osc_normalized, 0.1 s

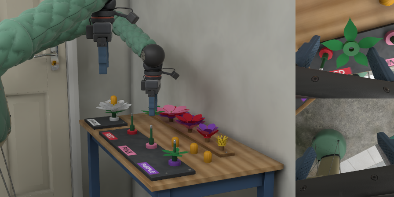R 547 -372 362, 0 0 -100, 0 -100 0, 110. L 707 109 119, 0 0 -100, -16 -99 0, 84. Camera 612 -1720 565, 4 98 -21, 100 -4 -1

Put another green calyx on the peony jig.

[0.003, -0.002, -0.002, 0.000, 0.000, 0.000, -1.00, -0.011, -0.140, -0.002, -0.002, 0.000, -0.021, -0.39]
